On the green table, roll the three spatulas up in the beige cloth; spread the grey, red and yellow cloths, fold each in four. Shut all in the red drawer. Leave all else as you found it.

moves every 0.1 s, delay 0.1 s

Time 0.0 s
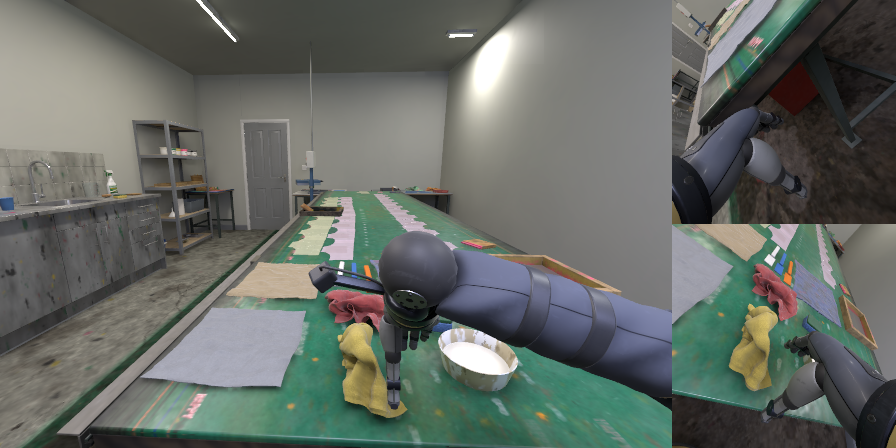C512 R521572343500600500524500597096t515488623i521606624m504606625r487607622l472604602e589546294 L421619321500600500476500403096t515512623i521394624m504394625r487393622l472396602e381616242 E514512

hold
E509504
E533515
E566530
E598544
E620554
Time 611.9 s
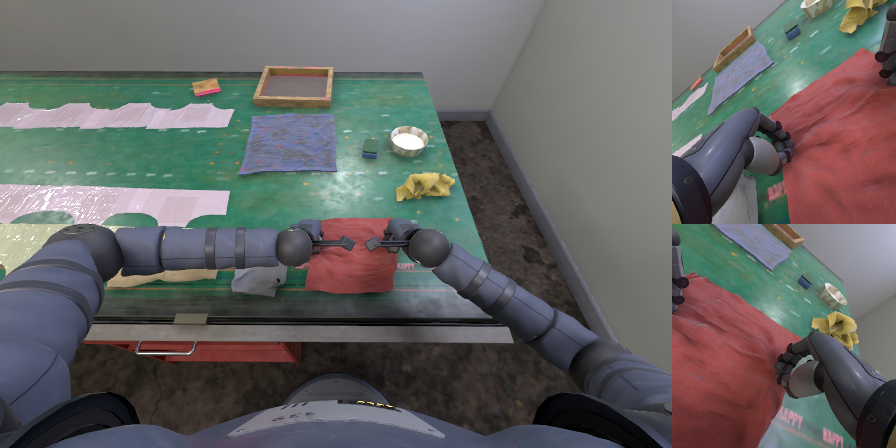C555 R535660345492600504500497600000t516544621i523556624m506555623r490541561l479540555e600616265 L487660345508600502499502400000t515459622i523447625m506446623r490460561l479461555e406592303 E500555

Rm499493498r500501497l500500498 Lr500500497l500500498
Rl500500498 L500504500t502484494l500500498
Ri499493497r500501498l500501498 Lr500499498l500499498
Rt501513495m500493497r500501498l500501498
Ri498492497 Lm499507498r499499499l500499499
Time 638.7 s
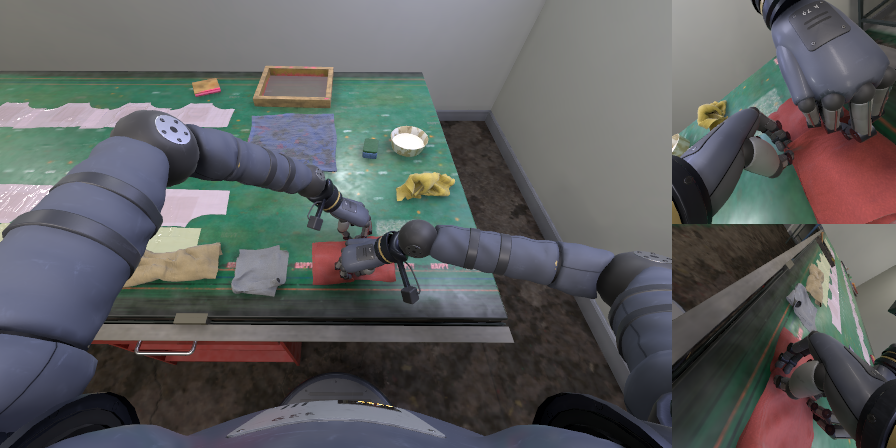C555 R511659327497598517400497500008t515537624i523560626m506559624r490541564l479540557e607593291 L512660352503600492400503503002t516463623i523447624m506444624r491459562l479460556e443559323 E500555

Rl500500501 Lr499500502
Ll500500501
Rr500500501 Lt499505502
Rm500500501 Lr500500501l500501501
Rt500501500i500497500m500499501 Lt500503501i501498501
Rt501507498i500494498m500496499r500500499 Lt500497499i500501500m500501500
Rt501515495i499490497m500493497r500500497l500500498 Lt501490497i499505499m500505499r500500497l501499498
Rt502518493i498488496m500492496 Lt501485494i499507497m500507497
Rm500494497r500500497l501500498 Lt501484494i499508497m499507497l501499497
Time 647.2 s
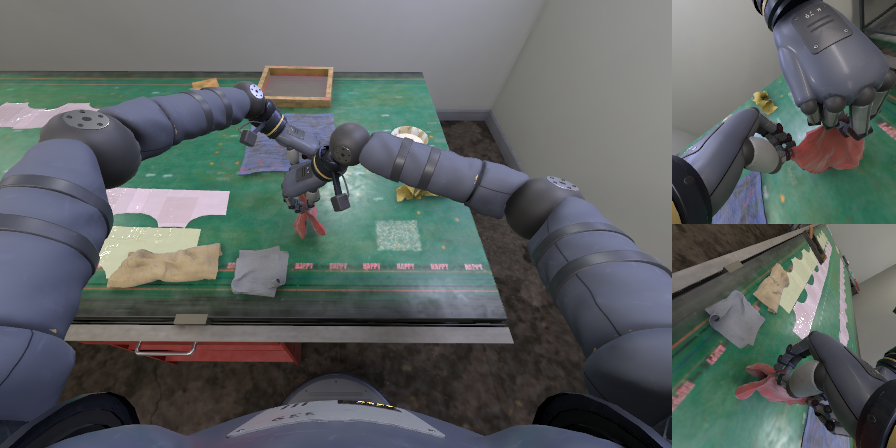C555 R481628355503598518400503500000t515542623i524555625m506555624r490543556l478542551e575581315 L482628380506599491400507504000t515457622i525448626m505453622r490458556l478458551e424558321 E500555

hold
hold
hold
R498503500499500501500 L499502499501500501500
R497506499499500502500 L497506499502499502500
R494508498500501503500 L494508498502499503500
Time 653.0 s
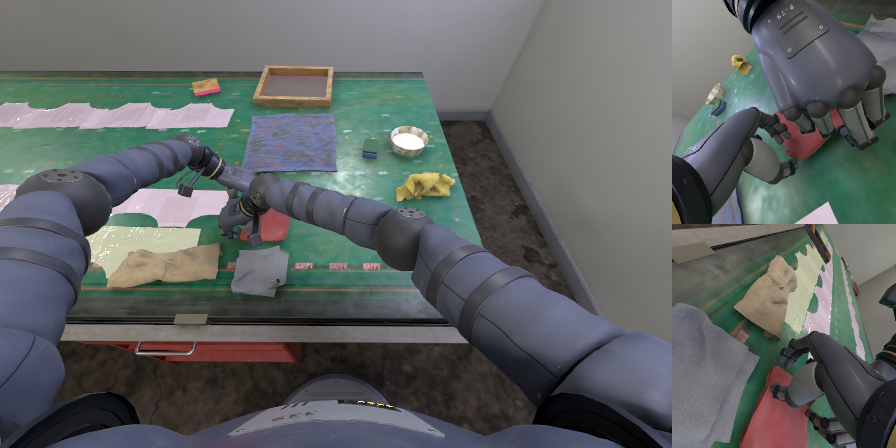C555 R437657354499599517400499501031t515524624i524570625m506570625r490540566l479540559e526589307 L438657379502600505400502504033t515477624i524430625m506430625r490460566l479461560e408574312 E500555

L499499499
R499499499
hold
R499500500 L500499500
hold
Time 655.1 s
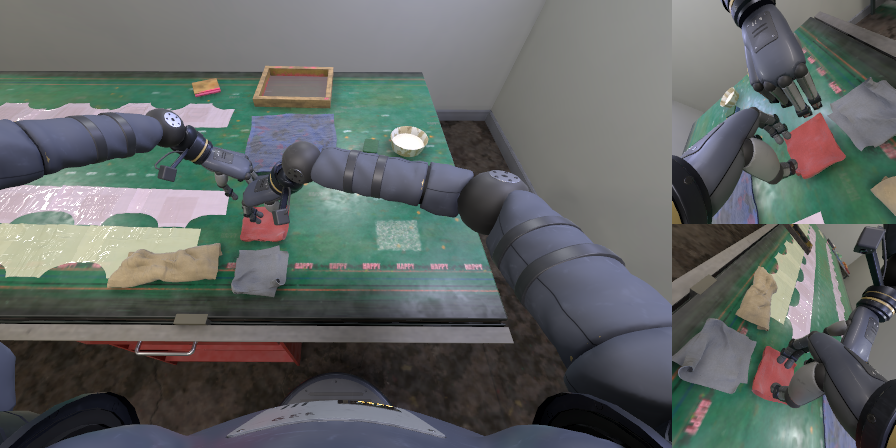C555 R461633350501600509402499517031t515524624i524570625m506570625r490540566l479540559e559580318 L441633368500600501400500492033t515477624i524430625m506430625r490460566l479461560e389552304 E500555

R534496501498509500500 L506495493500498500500
R534496501498510500500e532496495 L506495493500498500500
R534496500498511500500e531495494 L506496493
R535496501498511501500e530497492 L506496495500498500500
R535497501498512501500 L506496495
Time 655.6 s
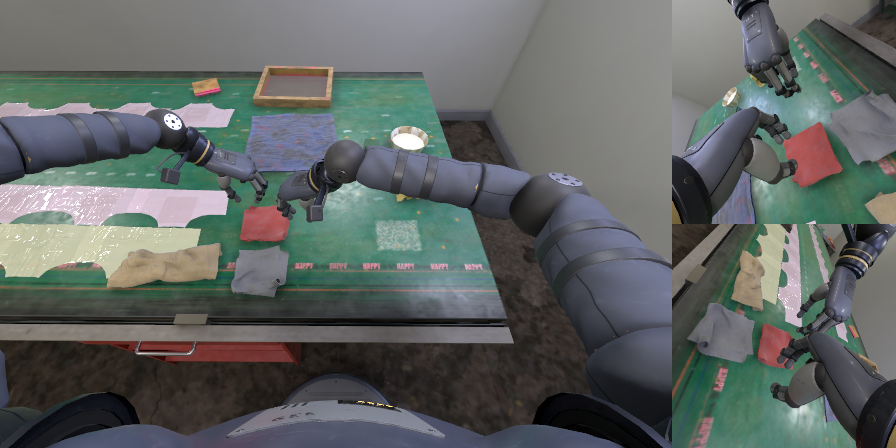C555 R480631350502600505407500536031t515524624i524570625m506570625r490540566l479540559e578579315 L445631364500600500401500488033t515477624i524430625m506430625r490460566l479461560e387549302 E500555

R536497502498513500500 L506497495500498500500
R536497502498514500500 L505497495
R536497503499514501500 L505497496500499500500
R536498503499515501500 L505498496
R536498504499516500500 L506498496500499500500
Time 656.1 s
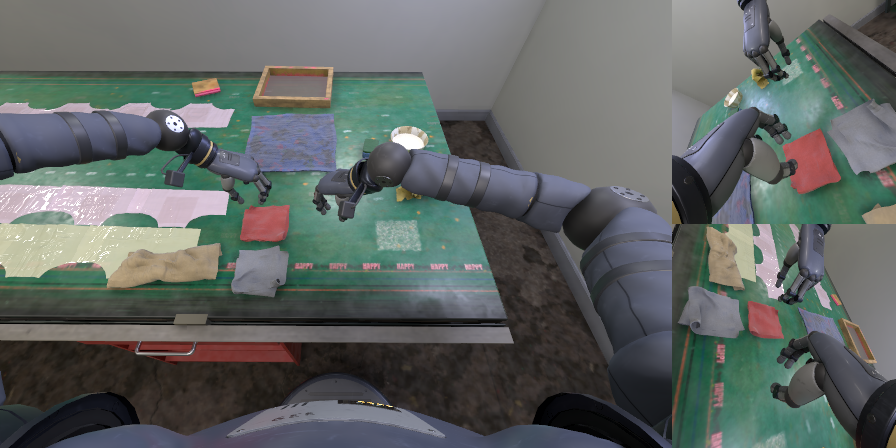C555 R500629351500600502419499558031t515524624i524570625m506570625r490540566l479540559e595579307 L448629362500600501401500485033t515477624i524430625m506430625r490460566l479461560e386546301 E500555

R537499504499516500500 L506498497
R538499505499517500500e523496484 L505499498500499500500
R537499506500518500500e521495485 L504499499
R530499505500515500500 L504499499
R522500504500511500500 L503500499
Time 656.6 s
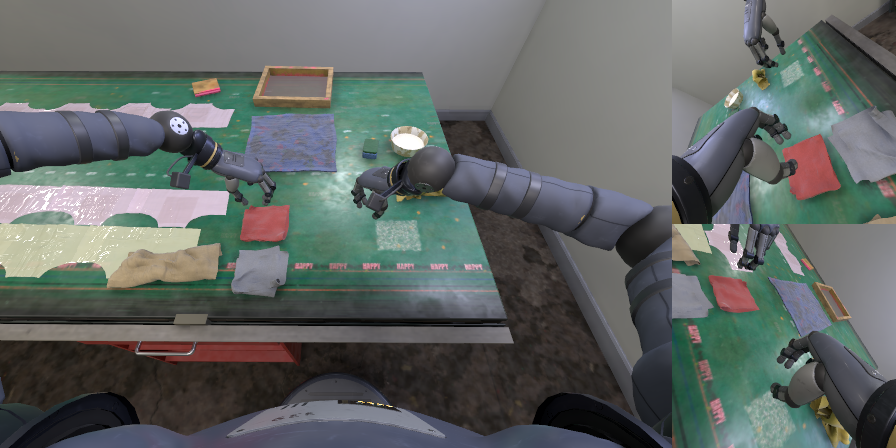C555 R521628354500600501442499581031t515524624i524570625m506570625r490540566l479540559e608577298 L451628360500600500401500483033t515477624i524430625m506430625r490460566l479461560e387545301 E500555

R512500503500506500500 L501500500
hold
hold
hold
R504502505499500499500t500503500i500496500m500496500
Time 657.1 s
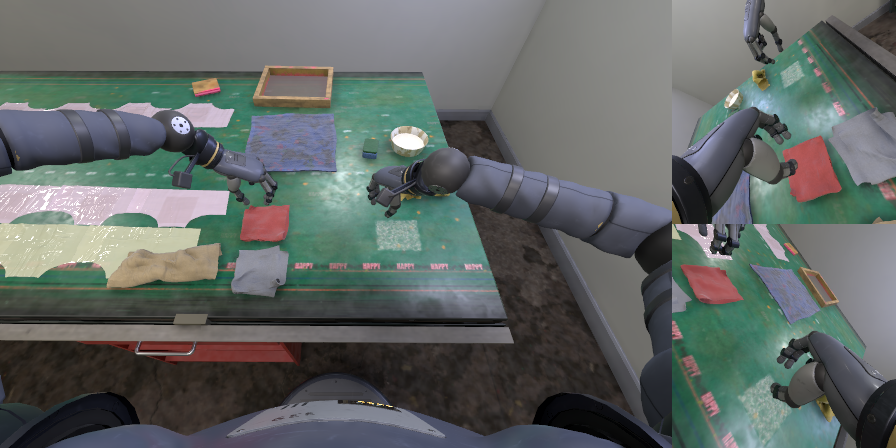C555 R527628355500600501451499587031t515524624i524570625m506570625r490540566l479540559e611577295 L451628360500600500401500483033t515477624i524430625m506430625r490460566l479461560e387545301 E500555

R509505511498500499500t500504500m500495500
R513509516497500499500t500504500i500495500
R516511520497500498500t500503500
R517512521497499498500t500504499m500497499
R516513521497500498500t500501500m500499500
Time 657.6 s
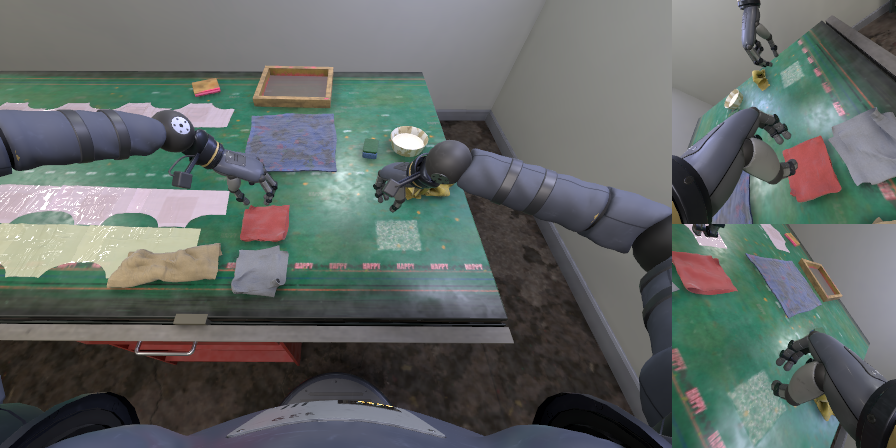C555 R533632363502600496450505587022t515528624i524565625m506565625r490540566l479540559e610577297 L451628360500600500401500483033t515477624i524430625m506430625r490460566l479461560e387545301 E500555

R516514521498500499500t500503499i500498499m500497499
R516514520499500499500t500500501i500500501m500501500
R515514520499500499500t500502500i500498500m500499500
R515515520t500507499i499496499m500497499r500500497l500500498
R515516520t500499501i500501500m500501501r500500501l500500501
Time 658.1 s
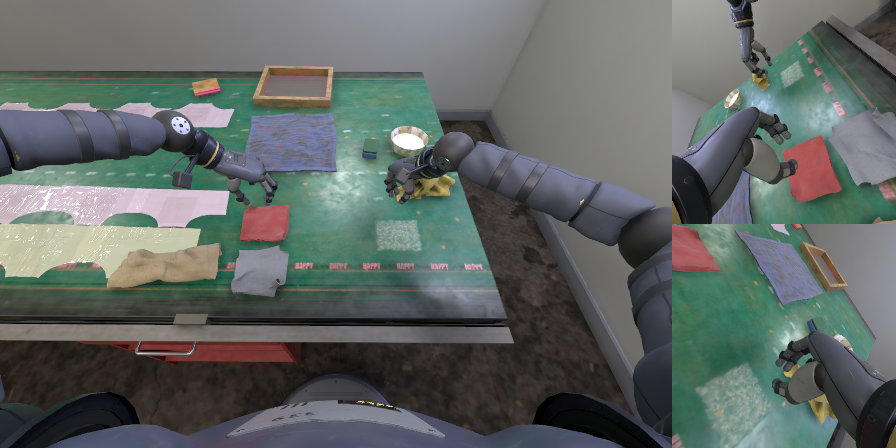C555 R541639373504600492450509586018t515530624i524564626m506563625r490540566l479540559e607578299 L451628360500600500401500483033t515477624i524430625m506430625r490460566l479461560e387545301 E500555

R513517519t500497501r500500501
R513517519l500500501
R512517518m500501500
R510515515
R507511511e492501505
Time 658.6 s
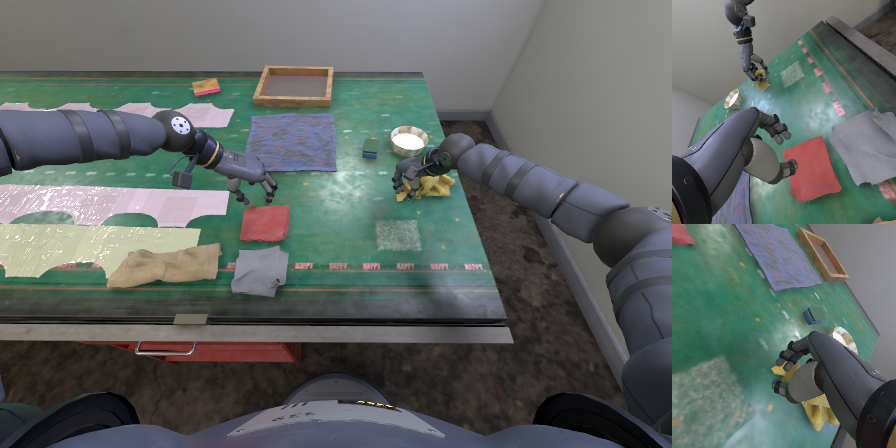C555 R549649384504600492450509586020t515529625i524564626m506564626r490540566l478539560e602581301 L451628360500600500401500483033t515477624i524430625m506430625r490460566l479461560e387545301 E500555

R504506506
hold
R500500499
hold
hold
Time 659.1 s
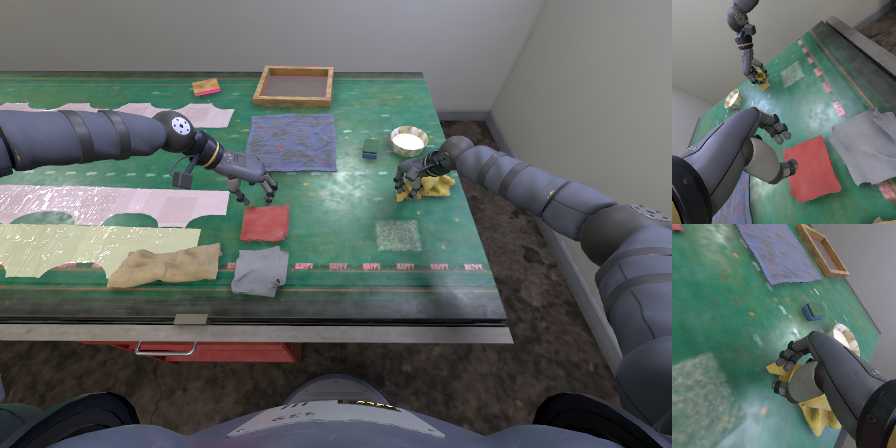C555 R551652387504600492450509586020t515529625i524564626m506564625r490540566l478539559e599582303 L451628360500600500401500483033t515477624i524430625m506430625r490460566l479461560e387545301 E500555

hold
R500503499
R500507499
R501512499
R501514499
R501512500
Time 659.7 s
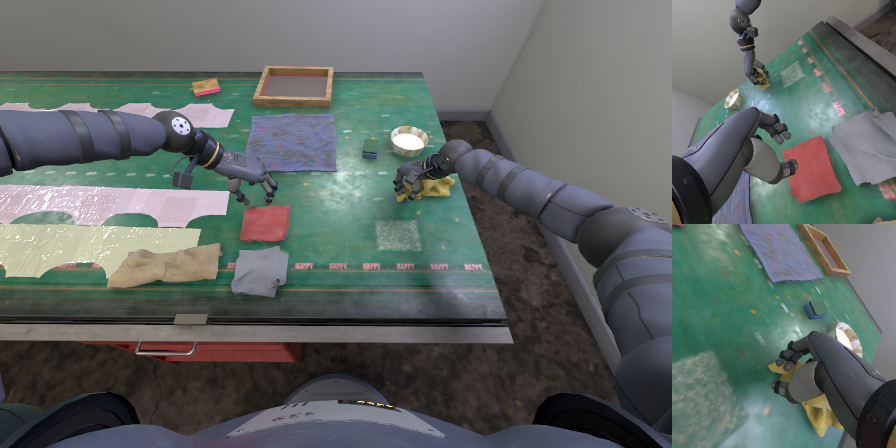C555 R551655386504600492450509586020t515529625i524564626m506564625r490540566l478539559e599583303 L451628360500600500401500483033t515477624i524430625m506430625r490460566l479461560e387545301 E500555

R500508500
R500504499
hold
hold
R500500500
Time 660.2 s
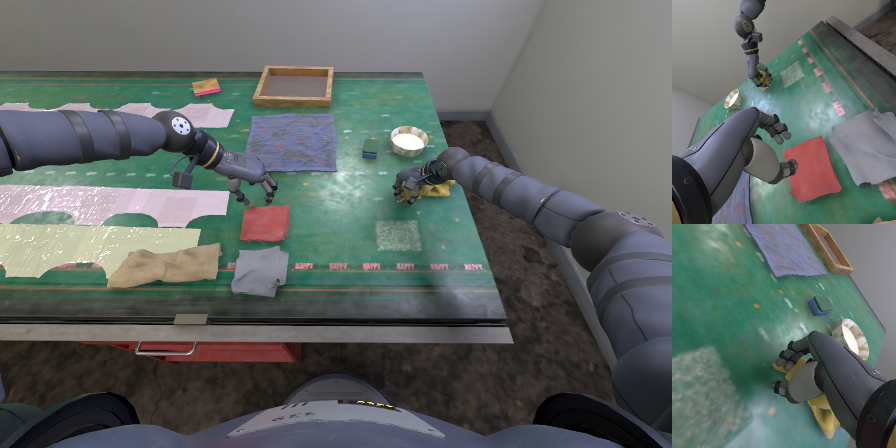C555 R551659386504600492450509586020t515529625i524564626m506564625r490540566l478539559e598585302 L451628360500600500401500483033t515477624i524430625m506430625r490460566l479461560e387545301 E500555

R500501500
hold
R500501500
hold
R500501500
hold
R500502499
hold
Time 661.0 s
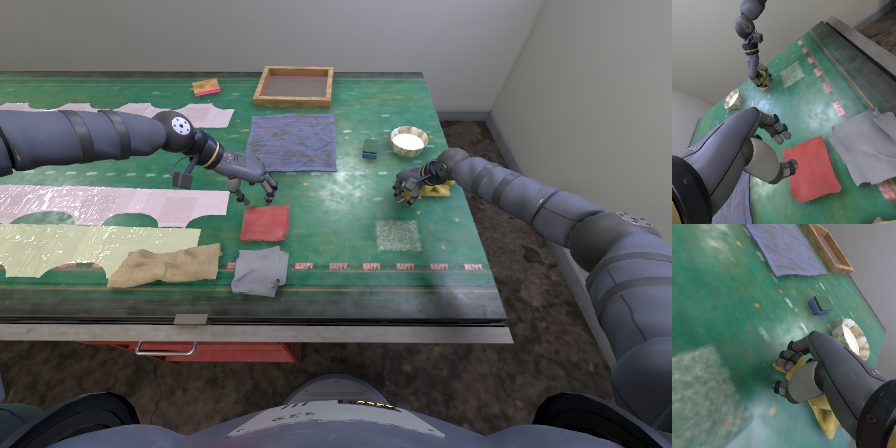C555 R551660386504600493450508586020t515529625i524564625m506564625r490540566l478539559e597586302 L451628360500600500401500483033t515477624i524430625m506430625r490460566l479461560e387545301 E500555

Rm501501500
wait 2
R499502498
R497502497
R494503494
R491503491
R489503489m500501501 L500500500
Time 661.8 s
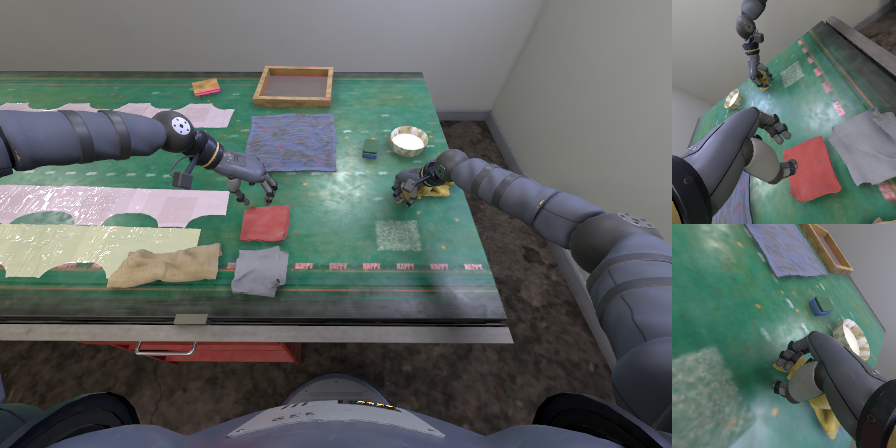C555 R550660385504600493451508587020t515529625i523564625m507564625r490540566l478539559e598586302 L451628360500600500401500483033t515477624i524430625m506430625r490460566l479461560e387545301 E500555

R489503489i501501500
R489503489
R489503489m500501501
R490502489
R490503489i500501500
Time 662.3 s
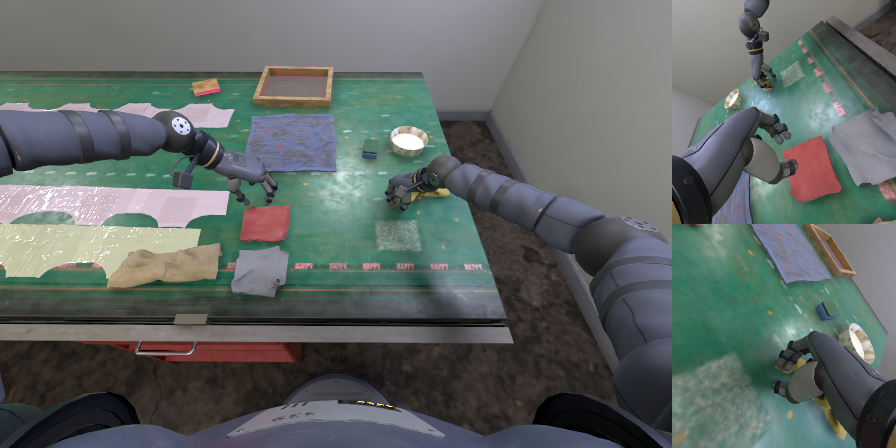C555 R544660381504600493451508587020t515529625i524564625m506564625r490540566l478539559e599586301 L451628360500600500401500483033t515477624i524430625m506430625r490460566l479461560e387545301 E500555

R489503490
R489503489m500502501
R489503489499500500500
R489503489
R489503489
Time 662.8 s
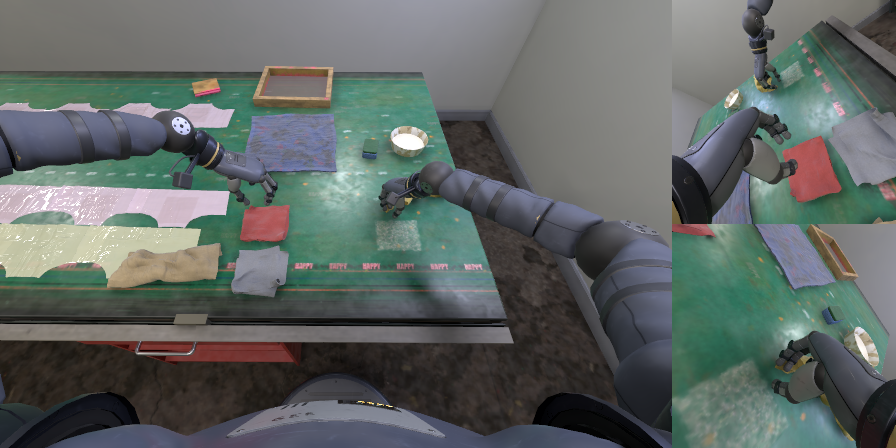C555 R539660376504600493451508587020t515529625i524565625m506564625r490540566l478539559e599587300 L451628360500600500401500483033t515477624i524430625m506430625r490460566l479461560e387545301 E500555

R489503489
R489503489
R488503488
R489503489i500500501
R489503489m501503501
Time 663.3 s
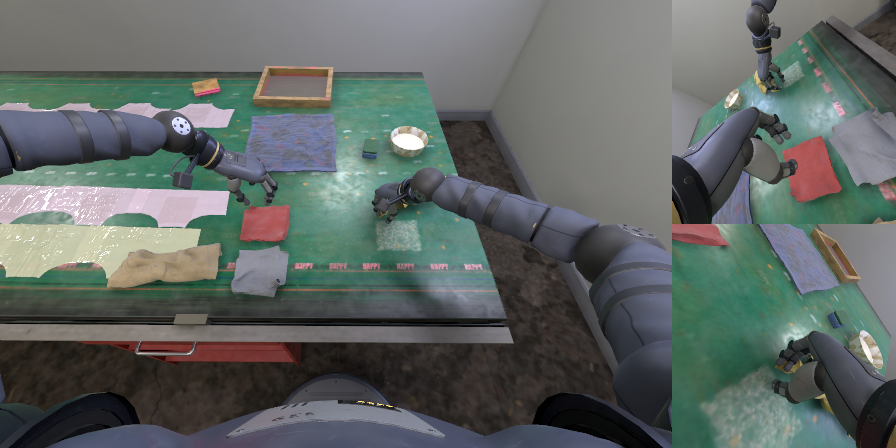C555 R534660371504600493451508587020t515529625i524565625m506564625r490540566l478539559e599589299 L451628360500600500401500483033t515477624i524430625m506430625r490460566l479461560e387545301 E500555

R489503489
R488503488
R488503488
R489503489
R489503489
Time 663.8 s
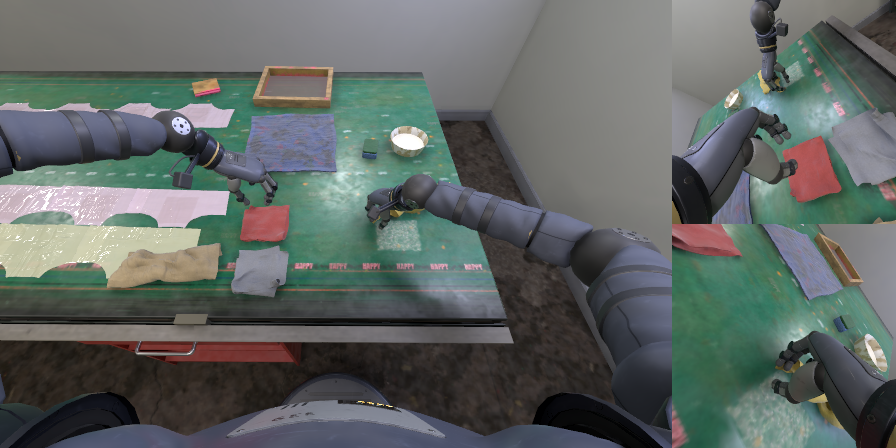C555 R528660366504600493451508587020t515529625i524564626m506565625r490540566l478539559e599591298 L451628360500600500401500483033t515477624i524430625m506430625r490460566l479461560e387545301 E500555

R489503489i500500499m500501501
R489503489
R489502489
R490502490m501501501
R492503491
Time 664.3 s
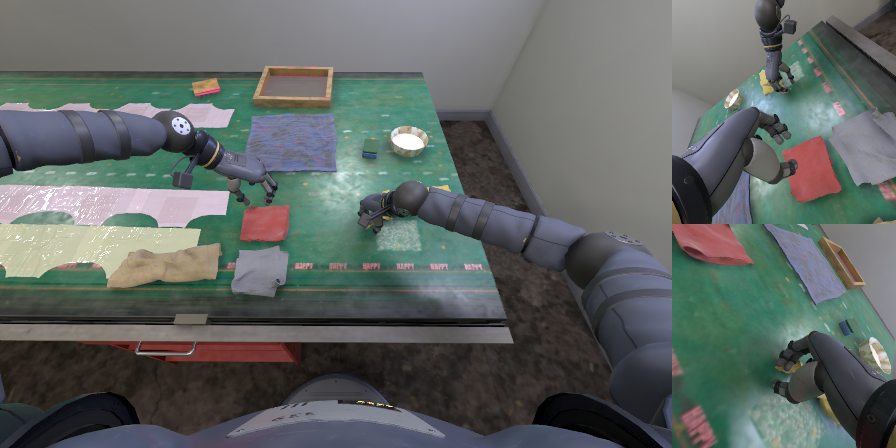C555 R523660361504600493451508587020t515529625i523564625m506565625r490540566l478539559e597592298 L451628360500600500401500483033t515477624i524430625m506430625r490460566l479461560e387545301 E500555

R494503494
hold
hold
hold
R498502496
R495503494
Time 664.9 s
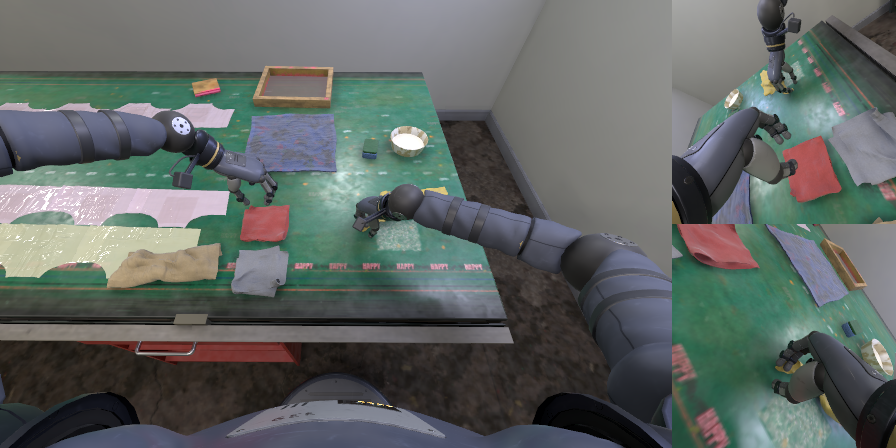C555 R521660359504600493451508587020t515529625i524564625m506564625r490540566l478539559e597593298 L451628360500600500401500483033t515477624i524430625m506430625r490460566l479461560e387545301 E500555

R493503492
R490503489
R489503488
R489503488
R488502488
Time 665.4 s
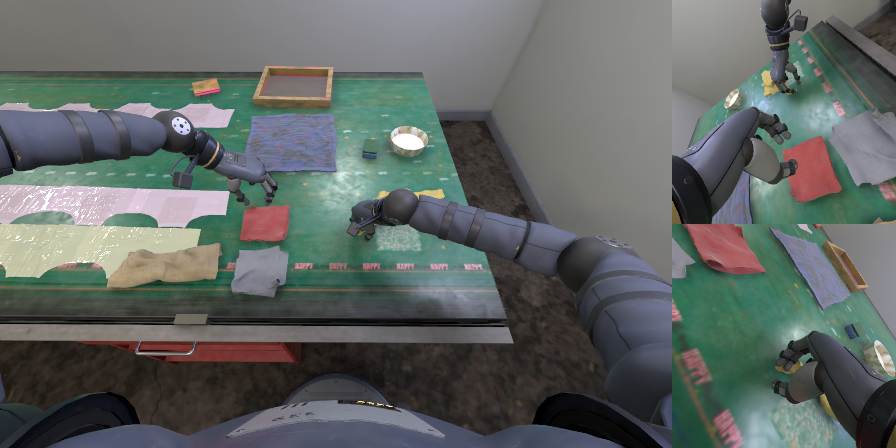C555 R517660356505600493451508587020t515529625i524564625m506564625r490540566l478539559e596594298 L451628360500600500401500483033t515477624i524430625m506430625r490460566l479461560e387545301 E500555

R488503488
R488503488
R489502487m500503502
R489502488
R488502488
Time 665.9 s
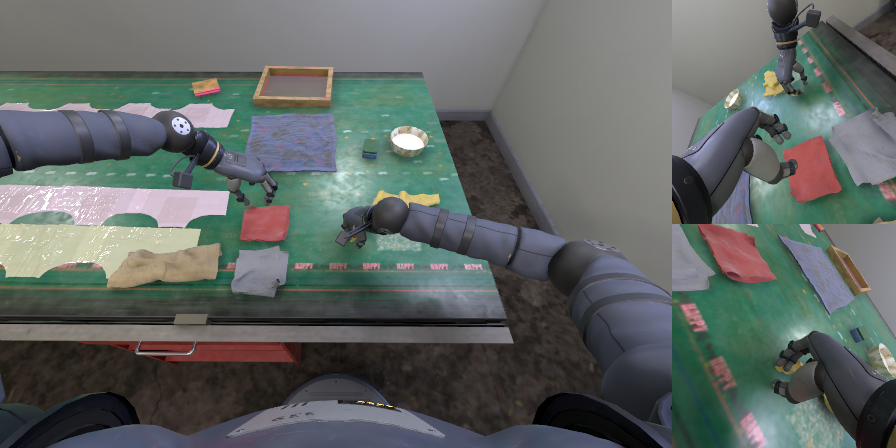C555 R511660350504600493451508587020t515529625i524564625m506564625r490540566l478539559e593597297 L451628360500600500401500483033t515477624i524430625m506430625r490460566l479461560e387545301 E500555

R489503488
R489503488
R488503488m501503501
R488503488
R488502488
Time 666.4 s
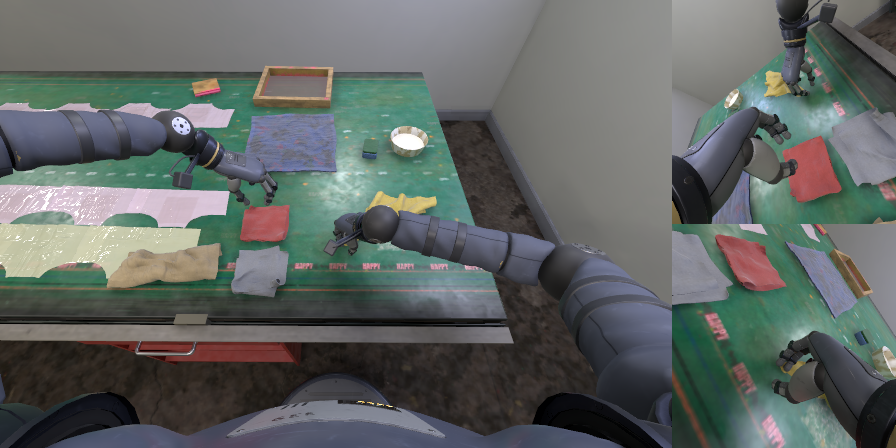C555 R506660345504600493451508587020t515529625i524564625m506564626r490540566l478539559e591599297 L451628360500600500401500483033t515477624i524430625m506430625r490460566l479461560e387545301 E500555

R489502488
R489502488
R489502488
R489503488
R489503488m500501501
